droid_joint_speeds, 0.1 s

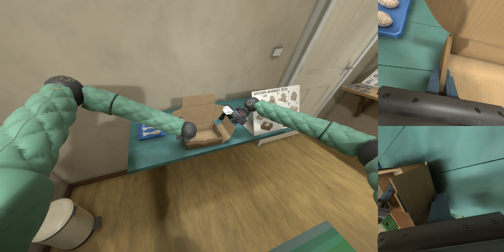R joints 71 48 -80 89 111 -73 17, 817 -207 60, -17 55 -82, 24 -78 -57, 0. L joints 95 32 -117 119 44 -80 116, 734 88 42, 59 18 -79, 29 -96 0, 8. Torso joints 624. Base. Head 4 39. Camera 149 12 615, 77 6 -63, 8 -100 0

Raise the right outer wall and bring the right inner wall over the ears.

[-0.03, -0.01, 0.02, -0.02, 0.43, 0.06, -0.11, 0.71, -0.01, 0.00, 0.00, 0.00, -0.01, 0.00, 0.01, 1.00, 0.007, 0.000, 0.000, 0.00, 0.00, 0.00]
